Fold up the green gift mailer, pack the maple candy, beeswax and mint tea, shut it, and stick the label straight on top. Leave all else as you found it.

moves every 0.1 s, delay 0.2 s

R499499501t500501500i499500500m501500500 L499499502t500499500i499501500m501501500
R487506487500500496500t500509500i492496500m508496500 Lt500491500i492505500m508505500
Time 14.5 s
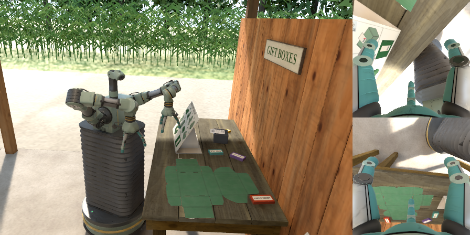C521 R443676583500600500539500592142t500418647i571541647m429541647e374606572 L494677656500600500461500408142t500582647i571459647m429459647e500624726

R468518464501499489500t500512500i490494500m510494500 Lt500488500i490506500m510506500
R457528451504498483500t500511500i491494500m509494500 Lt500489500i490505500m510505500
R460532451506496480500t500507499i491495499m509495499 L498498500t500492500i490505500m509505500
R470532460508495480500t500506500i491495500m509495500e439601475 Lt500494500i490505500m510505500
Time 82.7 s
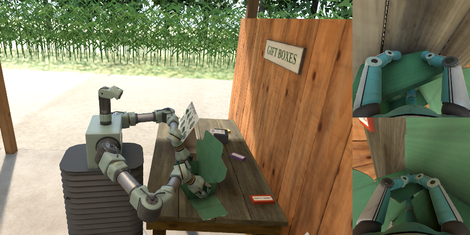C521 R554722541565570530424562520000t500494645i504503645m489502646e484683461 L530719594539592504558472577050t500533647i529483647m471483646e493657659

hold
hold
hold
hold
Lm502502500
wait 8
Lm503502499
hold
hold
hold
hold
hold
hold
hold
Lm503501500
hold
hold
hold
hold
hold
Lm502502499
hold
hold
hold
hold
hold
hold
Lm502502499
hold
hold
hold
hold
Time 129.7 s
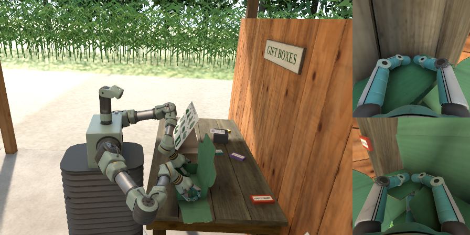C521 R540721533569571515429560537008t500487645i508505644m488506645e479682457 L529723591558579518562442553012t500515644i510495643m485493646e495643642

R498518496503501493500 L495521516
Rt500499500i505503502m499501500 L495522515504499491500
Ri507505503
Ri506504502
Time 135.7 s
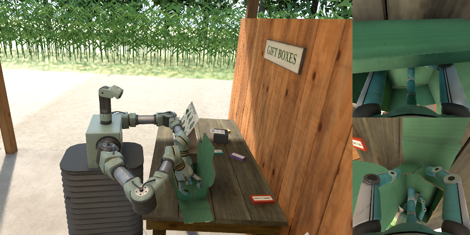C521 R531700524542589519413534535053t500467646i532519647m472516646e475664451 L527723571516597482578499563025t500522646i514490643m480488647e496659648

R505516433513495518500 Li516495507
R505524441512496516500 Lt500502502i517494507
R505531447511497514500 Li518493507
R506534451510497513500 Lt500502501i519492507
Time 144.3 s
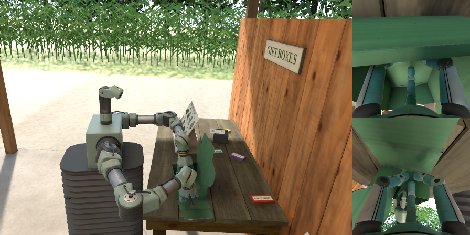C521 R527714523508586551404493527012t500486646i512507647m488507647e469669448 L528722570516597481578499563028t500523646i518490645m480488647e496659648

R495498527492486510500
R492498526492480509500
R488498525492472508500m499501500e540496531
R486498522493467506500e537495531
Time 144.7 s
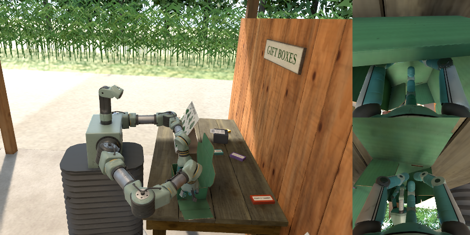C521 R526714530496589546403485519012t500486646i513507646m488507647e478670453 L528722570516597481578499563028t500523646i518490645m480488647e496659648

R484498519495467504500e530494526
R484499515497472503500
R487499509499481502500m499501500
R493499504500492501500
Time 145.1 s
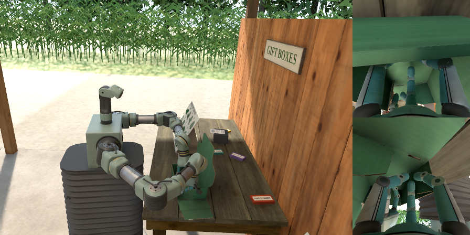C521 R521714537476591534403480487012t500486646i513507646m488507646e489668463 L528722570516597481578499563028t500523646i518490645m480488647e496659648

R503498496501509499500
R511496489501523497500m498502501
R514493481503534496500m499502501
R513489477505537495500
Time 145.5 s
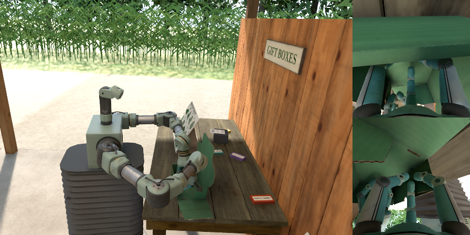C521 R520714537475591534403479485013t500486646i513507646m487507646e490668464 L528722570516597481578499563028t500523646i518490645m480488647e496659648

R510482476507532493500
R506476476508524491500
R503468479507516491500
R500464483506510492500m501500500
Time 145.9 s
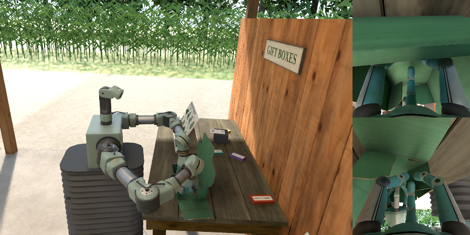C521 R525710530495589545403485519014t500486646i513507646m487508647e479667454 L528722570516597481578499563028t500523646i518490645m480488647e496659648

R500471489504506494500m501499500
R499482495
hold
Li535484506
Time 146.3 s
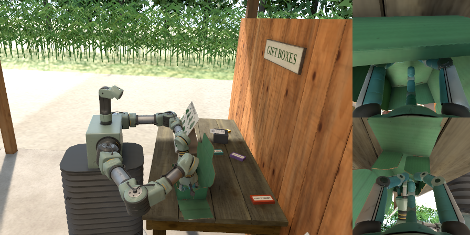C521 R526701525506586550404491527013t500486646i513507646m487507647e472664449 L528722570516597481578499563028t500523646i518490645m480488647e496659648

hold
hold
hold
R503495484499500501500t500491500i507504500m493504500
R506491467498501502500t500483500i515508500m485508500
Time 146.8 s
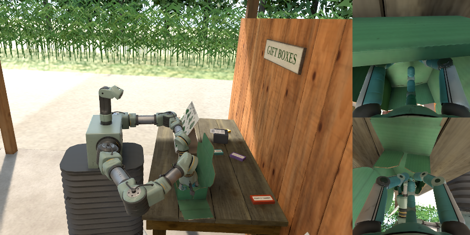C521 R526700525506586550404491527013t500486646i513507646m488507647e472664449 L528722570516597481578499563028t500523646i518490645m480488647e496659648

R509489451497501503500t500483500i515508500m485509500 Li535485506
R509492444498501504500t500490500i510506500m490506500
R509499441
R509505440500500503500
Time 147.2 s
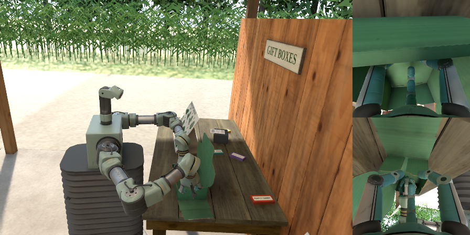C521 R528698515505587549405490528044t500469647i526514646m474515647e469663447 L528722570516597481578499563028t500523646i518490645m480488647e496659648

R508511439501500503500
R507516441501500503500
R505523450502500503500
R503530463503500503500e501506500
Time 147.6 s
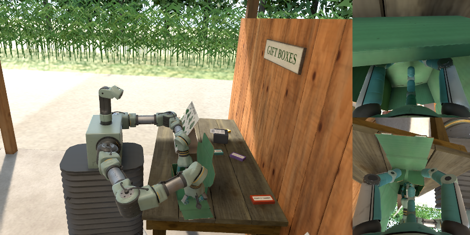C521 R532700496502587549405486528050t500467647i528516646m472516647e465664445 L528722570516597481578499563028t500523646i518490645m480488647e496659648

R501536481504500504500e502506501
R500537494504500504500e506508503
R499528501
hold
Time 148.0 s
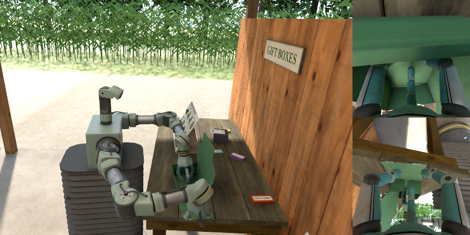C521 R533709484498585552406481528050t500467647i529516646m472516647e465665445 L528722570516597481578499563028t500523646i518490645m480488647e496659648

hold
hold
hold
R499509507502499500500
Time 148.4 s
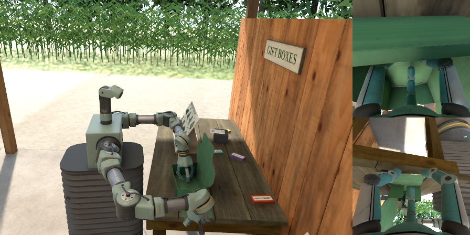C521 R533715484497584553406479527050t500467647i529516646m472516647e465667445 L528722570516597481578499563028t500523646i518490645m480488647e496659648

R499520513504499501500
R498527517506499501500
R498526518508499501500
R497518518508499501500
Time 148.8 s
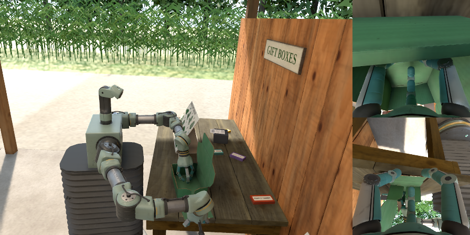C521 R533720487495583556406477526050t500467647i529516646m472516647e465668446 L528722570516597481578499563028t500523646i518490645m480488647e496659648

R497509519507499501500 Li534485506
R496500519
R496493519
R496486517501500499500
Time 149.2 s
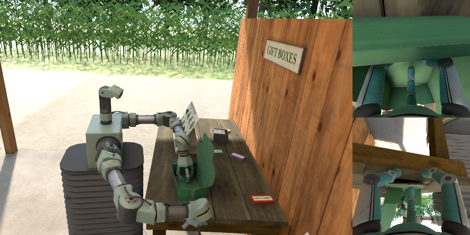C521 R532725493494578562406474523050t500467647i529516646m472516647e466671446 L528722570516597481578499563028t500523646i518490645m480488647e496659648

R497480514
R497475512501500498500
R497471512501500498500
R498469513500500497500
